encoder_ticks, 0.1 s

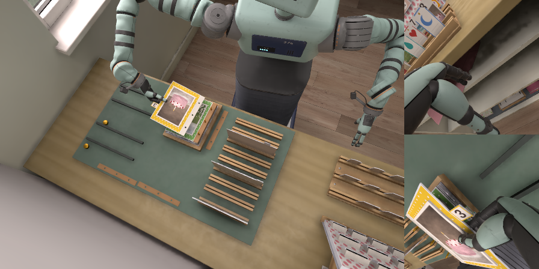R joints 87 120 -104 109 -42 71 -128, 387 -385 879, 18 98 -11, -2 -11 -99, 0, tips 14 30 105, 18 42 105, 3 43 105. L joints -35 43 22 143 58 -66 35, 287 383 721, -1 0 -100, -100 0 1, 81, tips 13 10 103, 18 -89 104, 3 -90 105. Torso joints 140. Base. Camera 839 -5 1832, -34 -19 -92, -26 96 -10
3040,3411,867,3285,1574,2851,595,0,14,30,105,18,42,105,3,43,105,1654,2542,2299,3671,2708,1295,2447,81,13,10,103,18,-89,104,3,-90,105,140,0,0,2048

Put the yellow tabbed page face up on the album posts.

3040,3396,869,3303,1594,2833,610,0,15,44,100,18,36,103,4,40,103,1654,2542,2299,3671,2708,1295,2447,81,13,10,103,18,-89,104,3,-90,105,140,0,0,2048
